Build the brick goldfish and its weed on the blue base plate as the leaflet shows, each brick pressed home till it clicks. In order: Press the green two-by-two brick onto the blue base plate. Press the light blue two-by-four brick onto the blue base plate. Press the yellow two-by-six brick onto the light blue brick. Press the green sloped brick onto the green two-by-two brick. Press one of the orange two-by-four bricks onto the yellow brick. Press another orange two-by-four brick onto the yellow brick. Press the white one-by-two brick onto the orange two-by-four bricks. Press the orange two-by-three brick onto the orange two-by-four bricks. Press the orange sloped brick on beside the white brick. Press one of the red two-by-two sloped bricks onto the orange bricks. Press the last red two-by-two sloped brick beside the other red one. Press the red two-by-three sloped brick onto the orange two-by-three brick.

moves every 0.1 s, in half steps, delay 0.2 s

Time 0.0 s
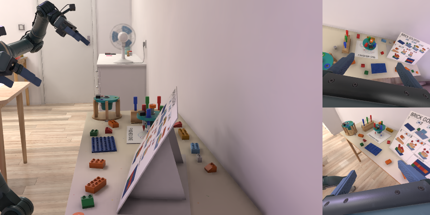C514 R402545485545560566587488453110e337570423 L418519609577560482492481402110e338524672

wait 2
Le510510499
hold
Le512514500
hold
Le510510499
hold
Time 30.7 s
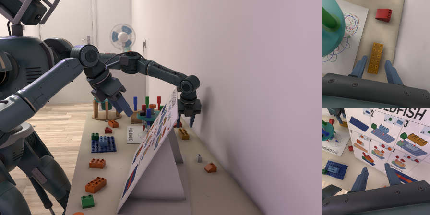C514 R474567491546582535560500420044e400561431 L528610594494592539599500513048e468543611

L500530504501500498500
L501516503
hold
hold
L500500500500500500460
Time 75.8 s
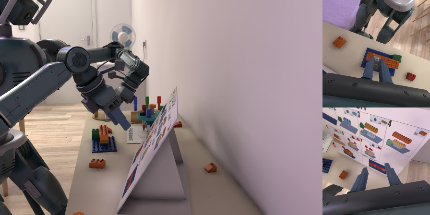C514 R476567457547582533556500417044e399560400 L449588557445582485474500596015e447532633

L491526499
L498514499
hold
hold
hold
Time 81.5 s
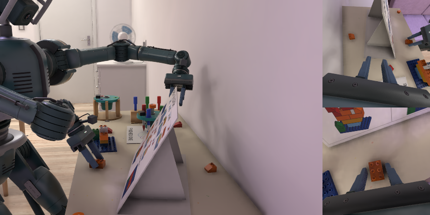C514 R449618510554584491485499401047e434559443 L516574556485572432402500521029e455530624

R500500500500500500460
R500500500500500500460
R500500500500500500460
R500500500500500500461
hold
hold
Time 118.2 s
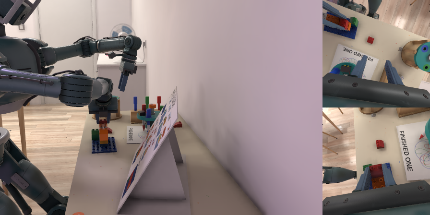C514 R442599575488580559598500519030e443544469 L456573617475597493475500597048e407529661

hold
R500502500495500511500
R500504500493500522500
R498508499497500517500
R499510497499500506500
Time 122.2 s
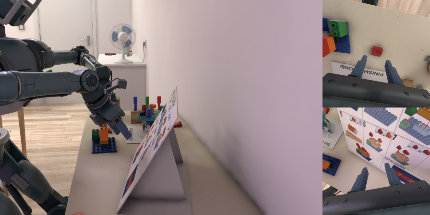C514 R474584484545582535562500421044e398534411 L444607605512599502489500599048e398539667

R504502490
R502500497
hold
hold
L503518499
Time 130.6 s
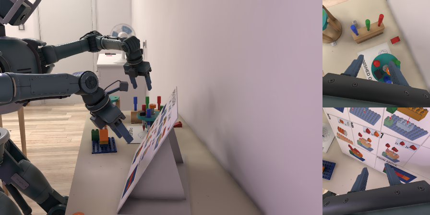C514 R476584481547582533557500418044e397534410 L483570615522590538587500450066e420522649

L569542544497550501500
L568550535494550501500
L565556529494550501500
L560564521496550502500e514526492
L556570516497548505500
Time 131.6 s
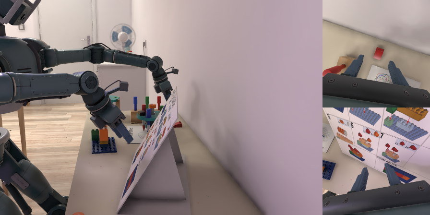C514 R476584481547582533557500418044e397534410 L517598634538592508520500402066e424538647

L507526500
L503512499
L500504500500500500500
hold
hold
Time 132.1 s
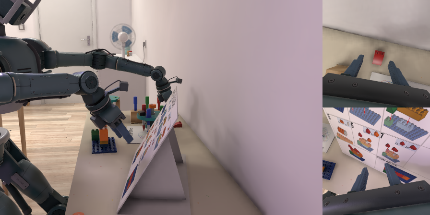C514 R476584481547582533557500418044e397534410 L520606634539592505515500401066e426542645

L503516502500502500500
L507534504
L508548503
L509548501
L507540500
L506530501
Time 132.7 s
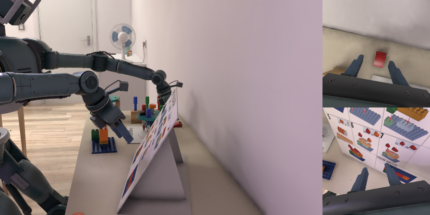C514 R476584481547582533557500418044e397534410 L521612634539592505514500401066e427545643

hold
L500506500
hold
L499500502500500500460
L500500500500500500460
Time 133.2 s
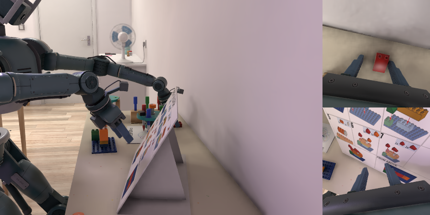C514 R476584481547582533557500418044e397534410 L522618634539592505514499401066e428549641

L500500500500500500460
L500500500500500500460
L500500500500500500460
L500500500500500500462
hold
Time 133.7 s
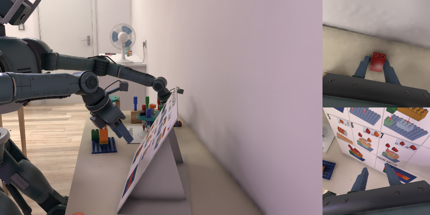C514 R476584481547582533557500418044e397534410 L522618634539592505514499401034e428549641

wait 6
L503498499
hold
hold
hold
L498480499500498500500e499484506
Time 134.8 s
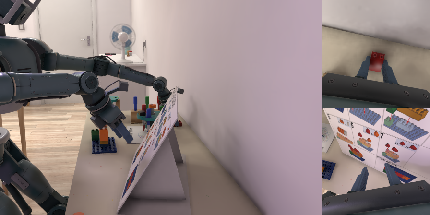C514 R476584481547582533557500418044e397534410 L522618634539592505514499401031e428549640

L498456499500496500500e495470511
L496428500500492500500e495458516
L490412496500486500500
L483400489502478501500
L477396483500472500500
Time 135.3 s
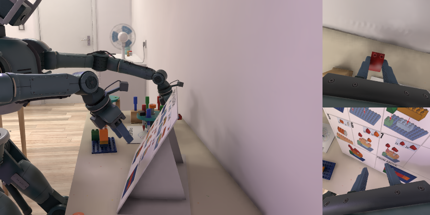C514 R476584481547582533557500418044e397534410 L521607634539592507518499402031e428543643

L468400475499468502500
L458406469499464502500
L450416459500462500500e490450505
L443426452502460501500e490452501
L435440445502460501500e496460495
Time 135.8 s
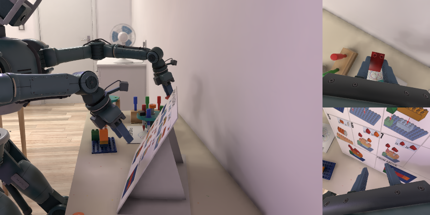C514 R476584481547582533557500418044e397534410 L513581628536592517545499411031e424530647

L429452439500462500500e496468495
L425468432501466498500
L424482426503468499500
L424498422502470501500
L424508422502472501500
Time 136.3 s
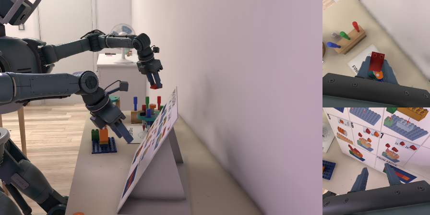C514 R476584481547582533557500418044e397534410 L495567612529591530572499431031e422520646

L422516421502472501500
L425522420502470501500e528492459
L427524421500468500500e527480449
L426526423499466502500e526470440
L426526423499462502500e523462434
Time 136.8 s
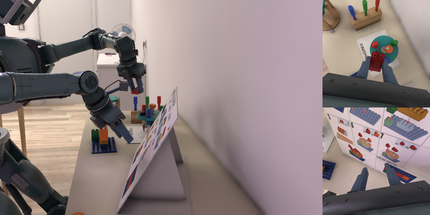C514 R476584481547582533557500418044e397534410 L473571589520590539590499455031e429516635

L428524427497458501500e524478435
L430526428496454500500e526498440
L433530430494452501500e524508442
L440536437496454502500
L450538445496458502500
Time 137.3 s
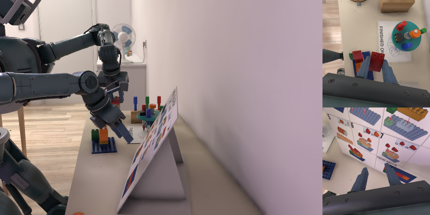C514 R476584481547582533557500418044e397534410 L455577572506591542599499488031e434512622

L462544459496466500500
L475546472496476500500
L487538487497488501500
L496526495500496500500
hold
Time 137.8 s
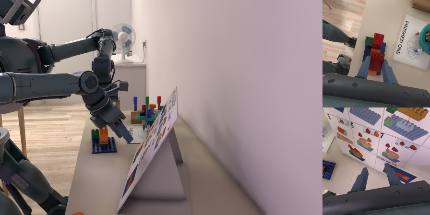C514 R476584481547582533557500418044e397534410 L445589560492592538598500519031e439518611

L500504500
hold
hold
L502512501505498496500
L502522501511498490500
L500524500513500491500
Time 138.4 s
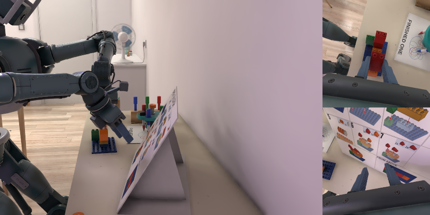C514 R476584481547582533557500418044e397534410 L445591560493592539598499520031e440519610

L500520500511500493500
L500516500
L500510500
L498506496
L496504495
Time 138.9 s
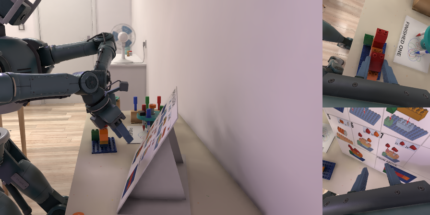C514 R476584481547582533557500418044e397534410 L445596560498588547598492520031e441521605

L498508496494500506500
L500508500487500509500
L502516501485500509500
L502522501489500507500
L500522500494500506500
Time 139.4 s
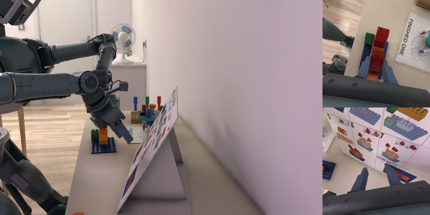C514 R475584481547582533557500418044e397534410 L445597560495591542598496520031e441523607

hold
hold
L500510500
L500504500498500503514
L500502500e499494502
hold
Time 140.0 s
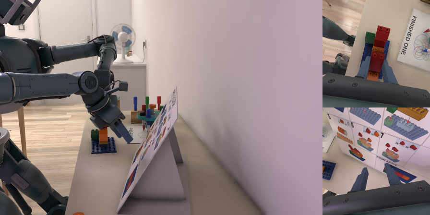C514 R475584481547582533557500418044e397534410 L445598560492592539598500520031e441524609

hold
L500496500
L500482500
L497464501
L488450511504500500500
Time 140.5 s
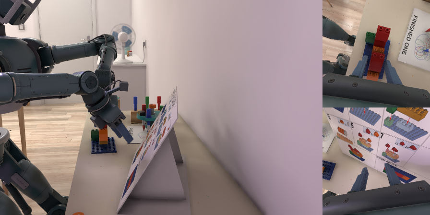C514 R476584481547582533557500418044e397534410 L445597560491592538598501520045e441523609

L479440527509500501530
L467430545512500500500
L458422559513500501500e468434536
L452424569514500504500e456420541
L451430575512498503500e444414545
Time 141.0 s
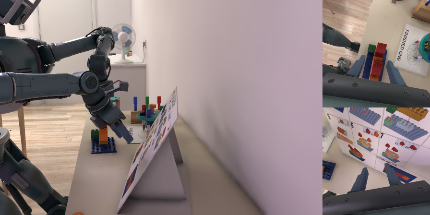C514 R476584481547582533557500418044e397534410 L439582567491589544598500520061e438515614

L452440574508498503500e443436557
L454452570e445458562
L458466559e444464555
L464474546500500500500e449470544
L474482531498500499500e464484534
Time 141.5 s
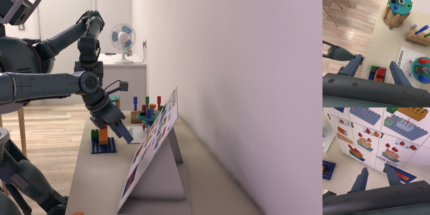C514 R476584481547582533557500418044e397534410 L426566585490586550598500521075e424498628

L483492520e481494523
L492498509
hold
hold
hold
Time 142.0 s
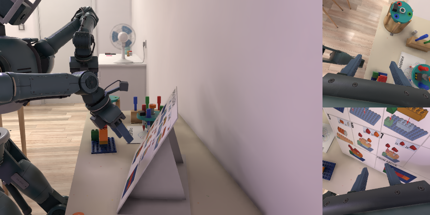C514 R476584481547582533557500418044e397534410 L421563591490587549598499521075e416493636

hold
hold
hold
hold
hold
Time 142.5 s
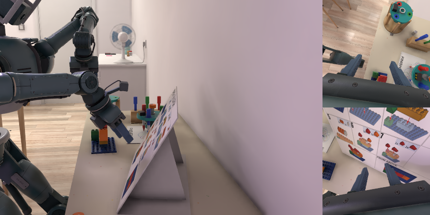C514 R476584481547582533557500418044e397534410 L421563591490587549598499521075e416493636

hold
hold
hold
hold
hold
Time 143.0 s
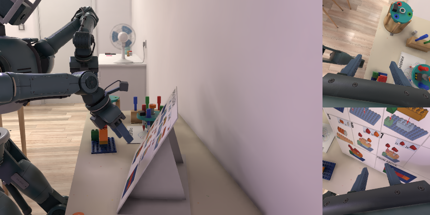C514 R476584481547582533557500418044e397534410 L421563591490587549598499521075e416493636

done
